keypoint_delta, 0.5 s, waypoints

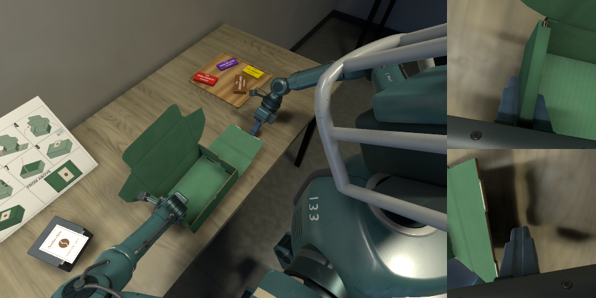R 93 826 655, -46 81 -36, 41 56 72, 0. L -195 839 354, -25 90 37, 62 -14 77, 9. Base. Camera 863, -2 81 58, 100 2 0

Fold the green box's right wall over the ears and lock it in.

R471441468501500499501500499 L500500501494501493505499507 B500500500
